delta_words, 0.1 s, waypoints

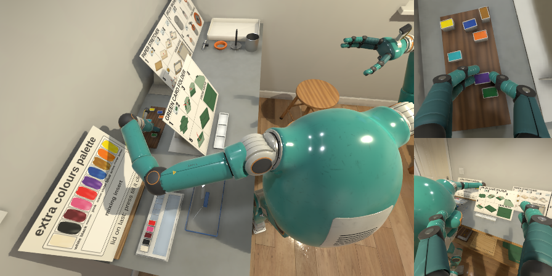R 501 458 610, -98 11 -16, -17 -12 98, 126, tips 0 -75 146, 12 74 147, -12 74 147. L -332 808 591, 12 86 49, 92 10 -39, 20, tips 0 19 145, 12 -14 145, -12 -22 147. Base. Camera 847, -6 84 54, 100 7 0

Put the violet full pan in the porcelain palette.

R right 0 tipaway 0 L right 45 up 45 near 99 cw 1 close 14t500495497i500500500m500510497 B500499500
